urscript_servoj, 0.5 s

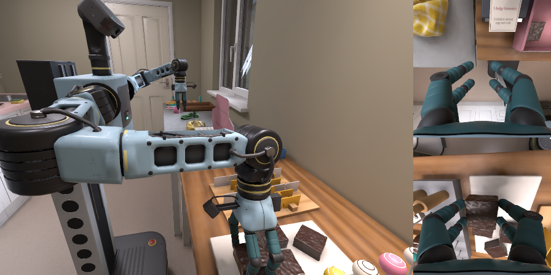R joints 105 89 -108 94 81 -88 -84, 409 -546 76, 0 -15 -99, 1 99 -15, 54, tips 19 -35 131, 19 34 131, -19 34 131, -19 -35 131. L joints 112 81 -90 126 -74 105 -42, 357 304 201, 0 0 -100, 0 -100 0, 28, tips 19 22 131, 19 -22 131, -19 -22 131, -19 22 131. Torso joints 663. Base. Camera 262 -785 420, 21 91 -35, 98 -22 1
servoj([1.8363, 1.5579, -1.8864, 1.6469, 1.4146, -1.5296, -1.4684]) # right
rq_move(132) # right
set_thumb([0.019, -0.035, 0.131]) # right
set_index([0.019, 0.034, 0.131]) # right
set_middle([-0.019, 0.034, 0.131]) # right
set_ring([-0.019, -0.035, 0.131]) # right
servoj([1.9506, 1.4068, -1.5791, 2.2032, -1.2984, 1.8272, -0.7390]) # left
rq_move(192) # left
set_thumb([0.019, 0.022, 0.131]) # left
set_index([0.019, -0.022, 0.131]) # left
set_middle([-0.019, -0.022, 0.131]) # left
set_ring([-0.019, 0.022, 0.131]) # left
set_torso([0.663])
set_base([0.000, 0.000, 0.0000])

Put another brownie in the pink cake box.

servoj([1.8710, 1.4726, -1.7661, 1.8310, 1.5095, -1.7303, -0.9669]) # right
rq_move(168) # right
set_thumb([0.019, -0.033, 0.130]) # right
set_index([0.019, 0.030, 0.130]) # right
set_middle([-0.019, 0.030, 0.130]) # right
set_ring([-0.019, -0.030, 0.130]) # right
